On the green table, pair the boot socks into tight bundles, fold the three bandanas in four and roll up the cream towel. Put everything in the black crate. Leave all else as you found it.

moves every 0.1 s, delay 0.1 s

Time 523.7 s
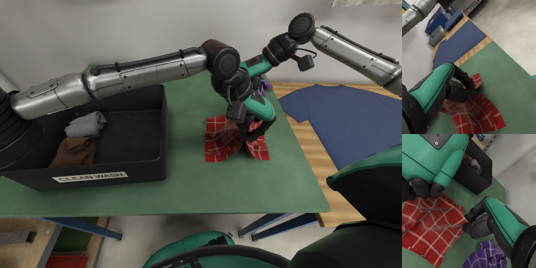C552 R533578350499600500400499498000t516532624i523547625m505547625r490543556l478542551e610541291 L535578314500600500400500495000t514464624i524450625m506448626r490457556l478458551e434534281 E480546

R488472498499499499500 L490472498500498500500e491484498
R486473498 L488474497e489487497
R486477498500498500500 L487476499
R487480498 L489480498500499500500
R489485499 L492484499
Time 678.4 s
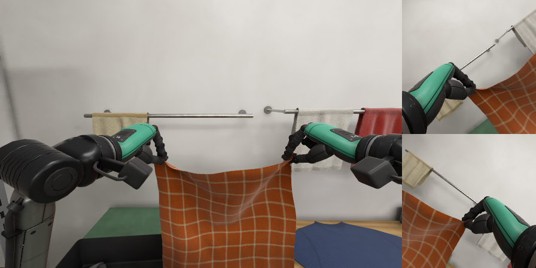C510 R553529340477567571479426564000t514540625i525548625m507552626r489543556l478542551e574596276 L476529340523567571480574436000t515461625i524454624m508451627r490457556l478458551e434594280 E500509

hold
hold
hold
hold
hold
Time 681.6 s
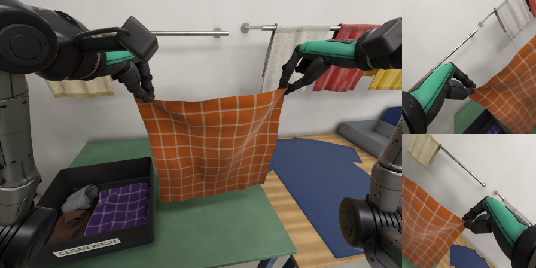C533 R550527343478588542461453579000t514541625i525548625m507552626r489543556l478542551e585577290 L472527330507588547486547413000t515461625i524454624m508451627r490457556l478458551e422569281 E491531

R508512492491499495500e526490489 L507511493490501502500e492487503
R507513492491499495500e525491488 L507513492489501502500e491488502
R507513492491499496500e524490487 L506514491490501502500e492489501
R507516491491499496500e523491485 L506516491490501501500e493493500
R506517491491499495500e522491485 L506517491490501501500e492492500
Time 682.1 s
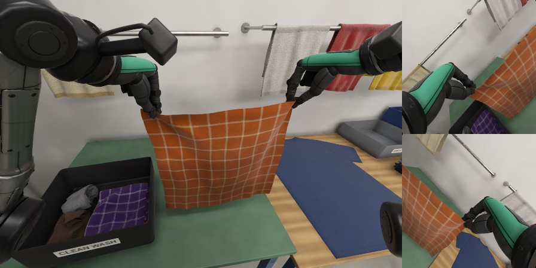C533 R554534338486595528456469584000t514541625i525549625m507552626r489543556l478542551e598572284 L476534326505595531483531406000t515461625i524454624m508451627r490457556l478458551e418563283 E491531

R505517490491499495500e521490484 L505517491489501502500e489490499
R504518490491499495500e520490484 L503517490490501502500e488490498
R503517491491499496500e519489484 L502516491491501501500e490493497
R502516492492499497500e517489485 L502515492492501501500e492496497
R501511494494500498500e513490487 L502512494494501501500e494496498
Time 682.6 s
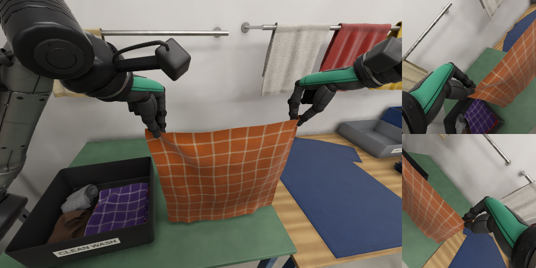C533 R557543333493599512452486587000t514541625i525549625m507552626r489543556l478542551e608567276 L478543321503599514482514403000t515461625i524453624m508451627r490457556l478458551e413559282 E491531

R500509495496500498500e509493491 L501509495495501501500e495497498
Re505496495 Le497498499
hold
L500500500
hold
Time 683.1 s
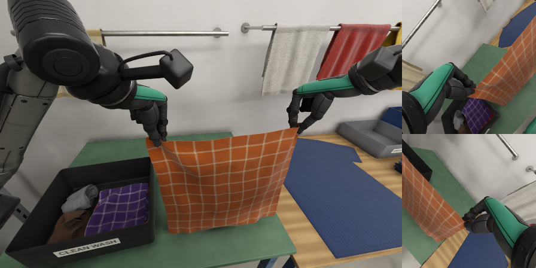C533 R557546331495600508452491587000t514541625i525549625m507552626r489543556l478542551e612564272 L478546319501600508480509402000t515461625i524453624m508451627r490457556l478458551e411558281 E491531

hold
hold
hold
hold
hold
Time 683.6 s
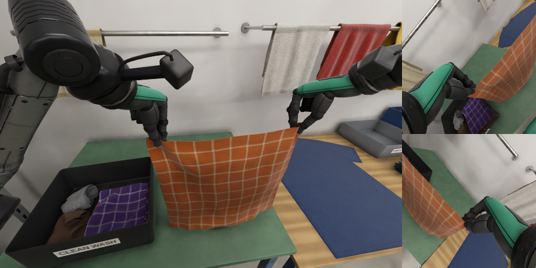C533 R557546331495600508452491587000t514541625i525549625m507552626r489543556l478542551e612564272 L478546319502600509480509402000t515461625i524453624m508451627r490457556l478458551e411558281 E491531

hold
hold
hold
hold
hold
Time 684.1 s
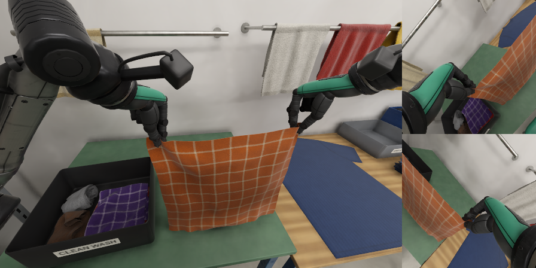C533 R557546331495600508452491587000t514541625i525549625m507552626r489543556l478542551e612564272 L478546319502600509480509402000t515461625i524453624m508451627r490457556l478458551e411558281 E491531

hold
hold
hold
hold
hold
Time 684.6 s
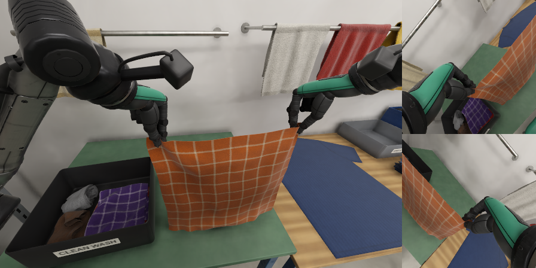C533 R557546331495600508452491587000t514541625i525549625m507552626r489543556l478542551e612564272 L478546319502600509480509402000t515461625i524453624m508451627r490457556l478458551e411558281 E491531

hold
hold
hold
hold
hold
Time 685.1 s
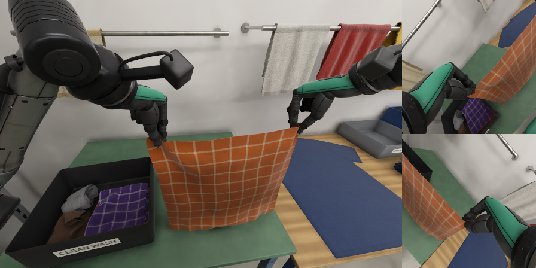C533 R557546331495600508452491587000t514541625i525549625m507552626r489543556l478542551e612564272 L478546319502600509480509402000t515461625i524453624m508451627r490457556l478458551e411558281 E491531

hold
hold
hold
hold
hold
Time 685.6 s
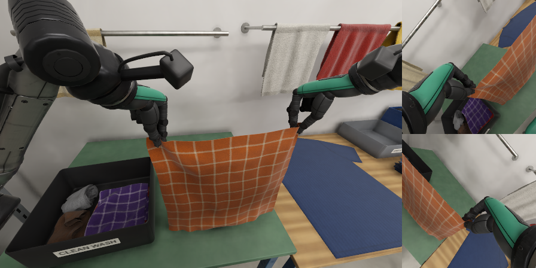C533 R557546331495600508452491587000t514541625i525549625m507552626r489543556l478542551e612564272 L478546319502600509480509402000t515461625i524453624m508451627r490457556l478458551e411558281 E491531

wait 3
R500504502e502499497 L499503502500499500500e496499498
R499508504e505498493 L498507505e491498496
R498512508501501500500e507497490 L497512508501499500500e486497493
R497514510 L497514510502499499500e483496490
R497516513502501501500 L497516513503499499500e482496489
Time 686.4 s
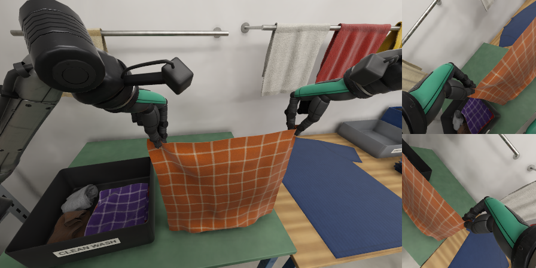C533 R556549333496600508453491588000t514541625i525549625m507552626r489543556l478542551e614563270 L478549321501600509481509402000t515461625i524453624m508451627r490457556l478458551e408557279 E491531

R497517516503501501500 L496516516503499499500e486500490
R497517518504501502500 L496516517504499499500
R497515518505501503500 L497515518505499499500
R498514518506501503500 L497515518506499499500
R498514518506501503500 L497515518507499499500
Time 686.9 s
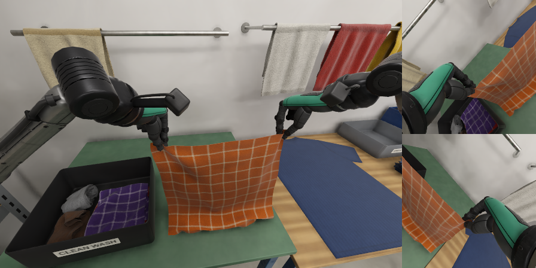C533 R555557341493599513454485588000t514541625i525549625m507552626r489543556l478542551e613568267 L476557329503599515484515403000t515461625i524453624m508451627r490457556l478458551e402558275 E491531

R498515517506501502500 L497516517506499499500
R497516517505501502500 L497516516506499499500
R497517516505502502500 L497517516505499499500e499514492
R498517516505502502500 L497517517505498499500e500515492
R498517516505501502500 L497517517505498499500
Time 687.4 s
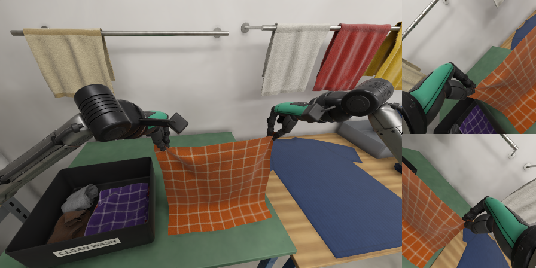C533 R554565350489597522457475587000t514541625i525549625m507552626r489543556l478542551e610575265 L475565338504597525485525404000t515461625i524454624m508451627r490457556l478458551e400564271 E491531

R498517516505501502500 L498516516506499499500
R497517516505501502500 L497517515505499499500
R497518516504501502500 L497517515505499499500
R497517516504501502500 L497518516504499500500
R498517516504501502500 L497518517504499500500
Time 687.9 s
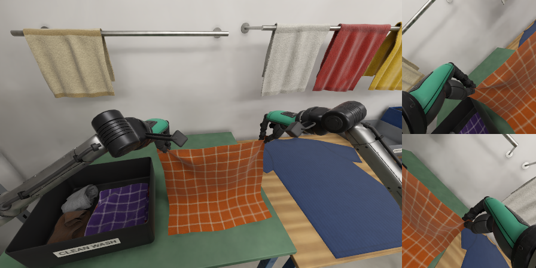C533 R552574359486594530460467585000t514541625i525549625m507552626r489543556l478542551e607580263 L474574347504594533488533406000t515461625i524454624m508451627r490457556l478458551e400569267 E491531

R498517516504501502500 L498518516504499499500
R498518516504501502500 L498517516504499499500
R498518516504501501500 L497517515504499499500
R497518516503501501500 L497517516504499500500
R498517516503501501500 L497518516504499500500
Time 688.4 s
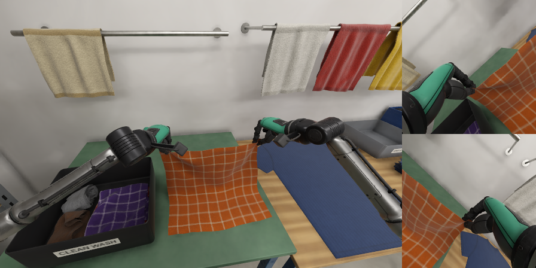C533 R551583367484592536462461584000t514541625i525549625m507552626r489543556l478542551e603585263 L472583355505592539490539408000t515461625i524454624m508451627r490457556l478458551e401573265 E491531

R498517516503501502500 L498518516504499500500
R498517516503501501500 L498517516504499499500
R497517515503501501500 L498517515503499499500
R498516514503501501500 L497516514503499500500
R498514512503501501500 L498514512
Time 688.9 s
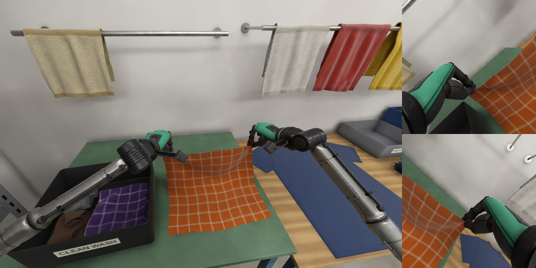C533 R550592376483590540464456582000t514541625i525549625m507552626r489543556l478542551e598588264 L471592364504590544492544411000t515461625i524454624m508451627r490457556l478458551e403577264 E491531

R499510509 L498511509502500500500e501501501
R499507506 L499507506
L499503503
R500501501
hold
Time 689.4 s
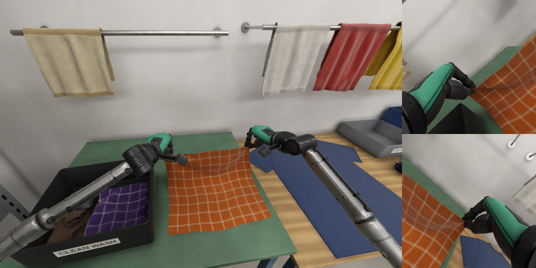C533 R549597380482589543465454582000t514541625i525549625m507552626r489543556l478542551e596590265 L470597368504588546492547412000t515461625i524454624m508451627r490457556l478458551e405577265 E491531

hold
hold
hold
hold
R501501496 L500501496
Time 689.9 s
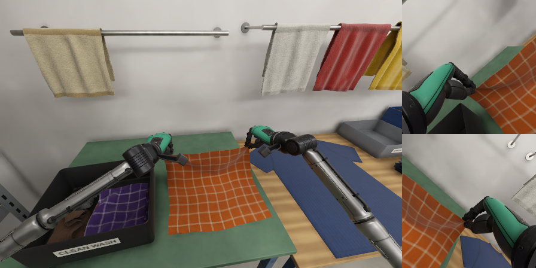C533 R549597380482589543465454582000t514541625i525549625m507552626r489543556l478542551e596590265 L470597368504588546492547412000t515461625i524454624m508451627r490457556l478458551e405578265 E491531

R502503492 L502503492
R503505488 L503506487
R503506485501500501500 L504507484
R504508482 L505508481
R504510481 L505509480
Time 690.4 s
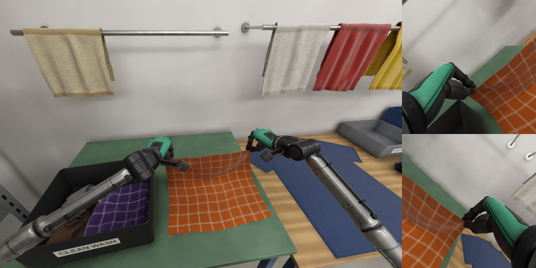C533 R550598376482588543466453581000t514541625i525549625m507552626r489543556l478542551e598591261 L471599363504588547492547412000t515461625i524454624m508451627r490457556l478458551e404579262 E491531

R505510481 L505510480501500499500
R505510481 L504511480
R505510481501501501500 L505511480
R504511481 L504511480501499500500
R504512481 L505511480e498505489
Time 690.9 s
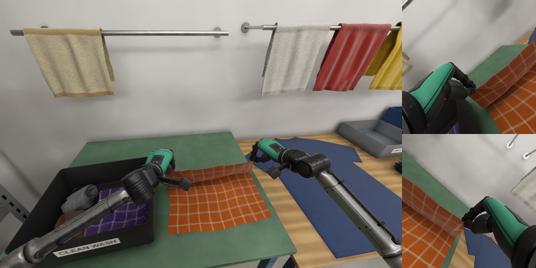C533 R553603366482588544467452581000t514541625i525549625m507552626r489543556l478542551e601592250 L474604353505588547492548412000t515461625i524454624m508451627r490457556l478458551e402583256 E491531

R504512481501500500500 L504512480501499500500
R504512481 L504512481502499500500
R504513481502501501500 L504514481
R503513482 L504513481501499500500
R504515482501501501500 L504514482501499500500
